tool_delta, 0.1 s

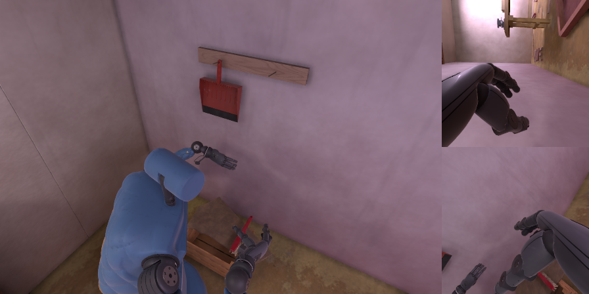R 100 846 564, -21 17 96, 95 27 17, 96, tips 17 -13 122, 29 106 123, 6 107 125, -18 107 121. L 45 1058 1138, 76 59 26, -50 27 82, 50, tips 17 -14 123, 27 -80 125, 6 -80 124, -16 -80 120. Camera 1780, -1 63 78, 100 1 0

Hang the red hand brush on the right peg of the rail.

L538497533499505496501t500500500i500500500r500500500
